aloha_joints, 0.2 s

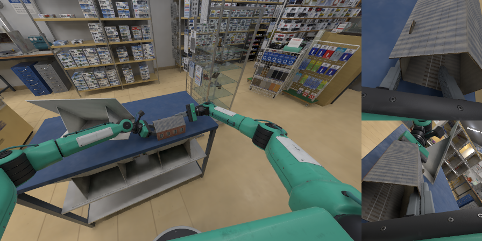R joints 66 29 -77 54 -20 68 23, 728 -86 908, -6 99 -11, 54 13 83, 1. L joints 71 36 -91 85 111 -27 137, 693 44 836, 29 -77 -57, -94 -35 0, 60. Torso joints 594. Camera 138 -14 1393, 74 -12 -66, -16 -99 0
[1.247, 0.630, -1.594, 1.483, 1.940, -0.472, 2.388, 0.55, 1.157, 0.505, -1.350, 0.946, -0.345, 1.185, 0.407, 0.01, 0.594]

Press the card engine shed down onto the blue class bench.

[1.249, 0.626, -1.606, 1.479, 1.927, -0.468, 2.394, 0.54, 1.157, 0.500, -1.355, 0.934, -0.348, 1.191, 0.412, 0.00, 0.594]
